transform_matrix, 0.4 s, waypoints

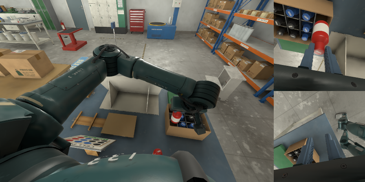R 331 -351 325, 0 0 -100, -100 0 0, 27. L 435 -38 208, 42 9 -90, -23 97 -1, 23. Base. Head 23 43. Camera 106 31 586, 68 28 -68, 39 -92 0
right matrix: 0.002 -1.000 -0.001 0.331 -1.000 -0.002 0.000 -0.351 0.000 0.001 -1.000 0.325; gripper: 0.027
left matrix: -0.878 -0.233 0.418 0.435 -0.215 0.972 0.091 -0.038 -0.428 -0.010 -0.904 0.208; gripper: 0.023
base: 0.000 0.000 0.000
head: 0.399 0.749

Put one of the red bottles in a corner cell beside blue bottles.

right matrix: 0.002 -1.000 -0.001 0.331 -1.000 -0.002 0.000 -0.350 0.000 0.001 -1.000 0.325
left matrix: -0.877 -0.232 0.420 0.437 -0.215 0.973 0.087 -0.041 -0.429 -0.014 -0.903 0.202; gripper: 0.017
